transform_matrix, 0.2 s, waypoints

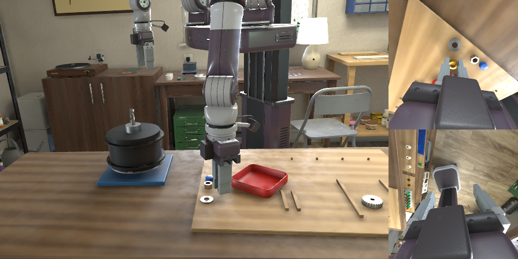R 317 -147 248, 0 0 -100, 0 -100 0, 94. L 373 502 38, 0 -1 -100, -14 -99 1, 19. Base. Camera 726 1093 412, -41 -85 -32, -89 45 -4
right matrix: 1.000 0.000 -0.001 0.317 0.000 -1.000 -0.001 -0.147 -0.001 0.001 -1.000 0.248; gripper: 0.094
left matrix: 0.990 -0.141 0.000 0.373 -0.141 -0.990 -0.009 0.502 0.002 0.009 -1.000 0.038; gripper: 0.019
base: 0.000 0.000 0.000

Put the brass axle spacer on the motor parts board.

right matrix: 1.000 0.000 -0.001 0.317 0.000 -1.000 0.000 -0.148 -0.001 0.000 -1.000 0.247
left matrix: 0.990 -0.141 -0.002 0.373 -0.141 -0.990 -0.003 0.502 -0.002 0.003 -1.000 0.033; gripper: 0.000
base: 0.000 0.000 -0.001
